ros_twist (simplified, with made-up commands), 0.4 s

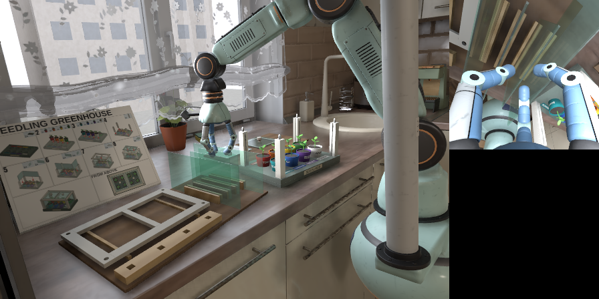R 445 203 133, -1 0 -100, 15 -99 0, 32, tips 0 -23 147, 20 12 147, -22 12 147. Base. Camera -236 773 397, 72 -63 -28, -67 -74 -7

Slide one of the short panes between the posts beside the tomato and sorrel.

twist: {linear: {x: 0.000, y: 0.000, z: -0.010}, angular: {x: 0.00, y: 0.00, z: 0.00}}
gripper: {position: 0.004}
thumb: {thumb_x: 0.000, thumb_y: 0.022, thumb_z: -0.009}
index: {index_x: -0.028, index_y: -0.016, index_z: -0.015}
middle: {middle_x: 0.024, middle_y: -0.014, middle_z: -0.012}
cmd_vel: {linear: {x: 0.000, y: 0.000}, angular: {z: 0.000}}
